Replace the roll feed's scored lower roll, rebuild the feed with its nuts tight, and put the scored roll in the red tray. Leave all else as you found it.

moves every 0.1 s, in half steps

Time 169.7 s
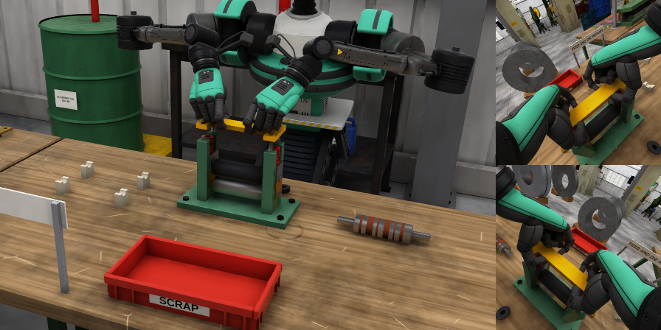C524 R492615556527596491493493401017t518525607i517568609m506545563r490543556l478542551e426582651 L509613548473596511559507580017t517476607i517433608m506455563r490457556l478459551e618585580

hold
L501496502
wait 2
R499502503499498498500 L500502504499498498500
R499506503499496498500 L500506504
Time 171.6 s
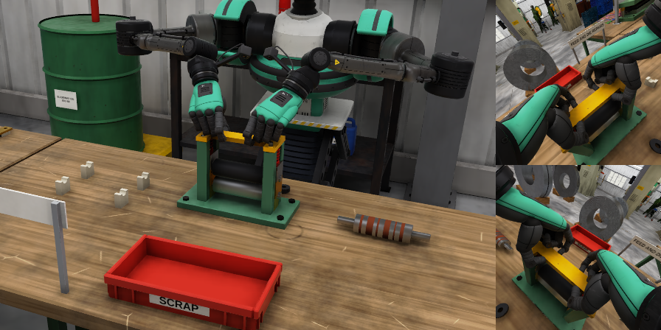C524 R492622556528596491494492400017t518524607i518568608m506545563r490543556l478542551e426586652 L509620548474596510558507581017t517476607i517432608m506455563r490457556l478459551e619587580

L501502502
hold
hold
Rt498508497i501489494 L501500502t499492497i502512494
Rt499503499i500496498 L501498502t500497499i501504498
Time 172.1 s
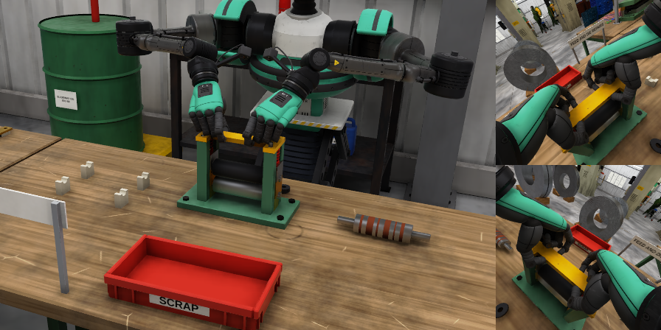C524 R492623556528596491494492400017t518524607i517568608m506545563r490543556l478542551e426586652 L509621548475596509558508581017t517476607i517432608m506455563r490457556l478459551e619587580

R501496502t500499500i500501500 Lt500501500i500499500
R501490502t500498500 L501492502t500501500i500499500
R501470502t500498500i500502500 L502472499t500502500i500498500
R500448500t500497500e502476499 L502448499t500503499e497474499
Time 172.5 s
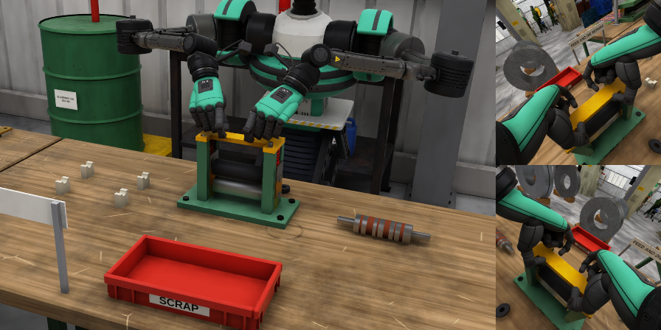C524 R492619556528596491495492400020t518522607i517570608m506545563r490543556l478542551e426585652 L509617548474596510558507581020t517478607i517430609m506455563r490457556l478459551e618587580

R500428500t500495500i500506500m500500502r500499501l500499501e503466498 L501428502t499506500i499494500m500500502r500501501l500501501
R503422508498496501500t498494500i499507500m500499506r500500503 L504422507t499506500i499492499m500501506r500500503
R503442538500480507500i499506499r500498506l501498505 L523442533497496492500t499504500i499494499m500500506r500501504l500501504
R504470573501464516500t499498500m500500506r500499504l501499504 L546470561495494484500m500500506r500502507
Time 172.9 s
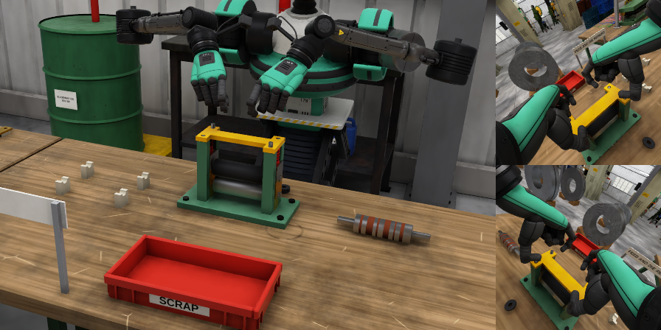C524 R492606561525597494505492400029t516516607i516577608m506544568r490542560l478540554e426579653 L512604553478597508557506582030t516484607i516423608m506456568r490458559l478460553e619580581

R507490596500452522500m500500506r500497504 L562488581493494478500m500500506l501501506
R510502603499446524500r500498503l501499503 L566504588492494477500r500500503
R509534594499448524500r500499503 L557538577493494478500r500500502l501501504e533492514
R507566577501454521500m500500501r500500502l500499503e483516544 L544574557495496482500r500500502
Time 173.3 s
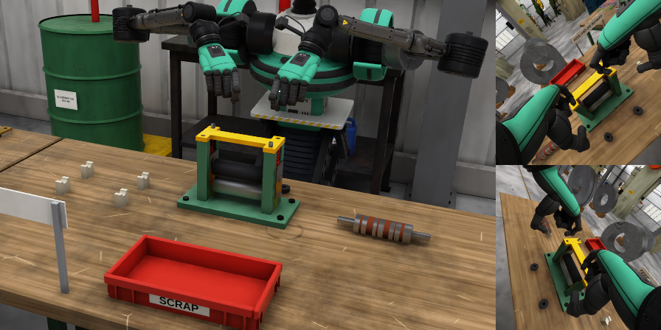C524 R493610582509600498542495409030t516516607i516578607m506544574r490540564l479539557e421580663 L525609570492600502554503584030t516484607i516423608m506456574r490459564l479461559e626577584

R504598547503466515500r500500502e487526532 L526600533499496487500m500500501
R501614521502478511500r500501501e494534516 L511610517499498491500
R500620512502484506500l500501501e498538508 L505612508498498494500r500500501
R501610509500486507500e497534507 L505606508500500496500
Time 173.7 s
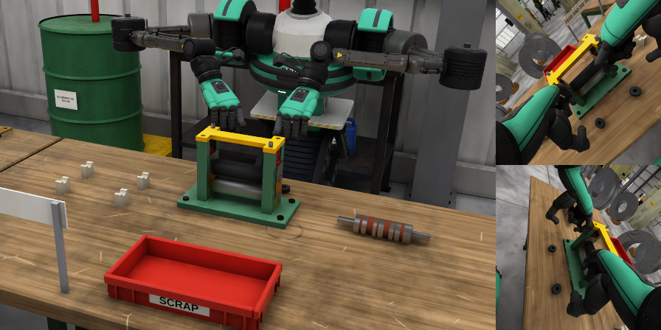C524 R493633587502600500557499418030t516516607i516578607m506544574r490540566l479539559e419587668 L528632573498600501553500585030t516484607i516423608m506456574r490460566l479461559e627583584

R501588509499490506500e501528502 L505584508500500496500
R502560506499494503500 L504556507
R499530503 L502528503
R499510503500498500500
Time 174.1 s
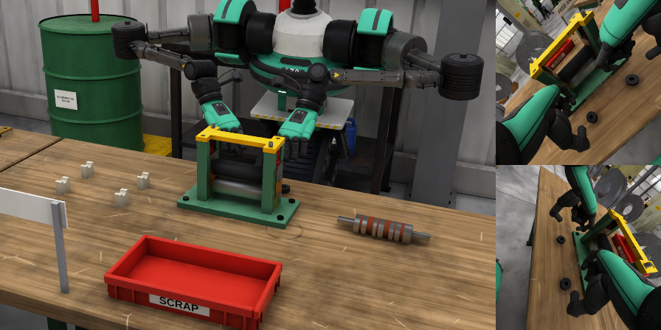C524 R493645588500600500560500420030t516516607i516578607m506544574r490541566l478539559e419592668 L529643574500600501553500585030t516484607i516423608m506456574r490460566l479461559e627589584

L500500500
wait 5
R500500500
R499500498 L499500498
hold
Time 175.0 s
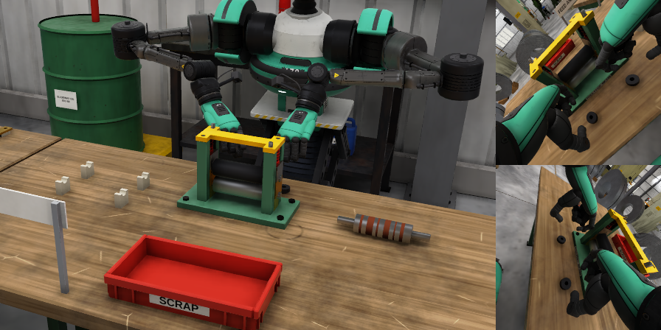C524 R493644588501600500560500420030t516516607i516578607m506544574r490541566l478539559e419592668 L529643574500600501552500585030t516484607i516423608m506456574r490460566l479461559e627589584

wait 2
Lt500500501i500499502
Lt501504508i500493510m500499511
Lt503513515i502483516m499487534
Lt498522515i505477513m499457547
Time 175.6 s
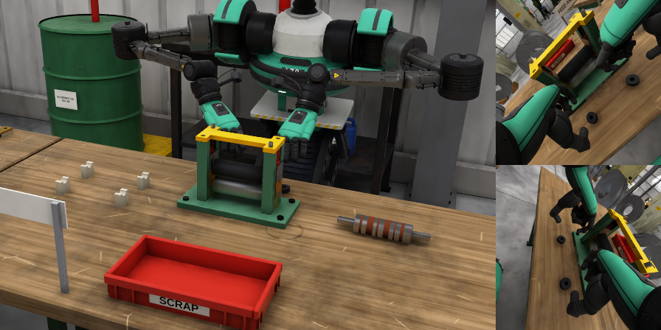C524 R493644588501600500560500420030t516516607i516578607m506544574r490541566l478539559e419592668 L529643574500600501553500585039t517489615i516414619m506455589r490460566l479461559e627589584

Lt499523508i507482506m501443537
Lt498514502i506491501m501453517
Lt499507499i504497500m501474502
hold
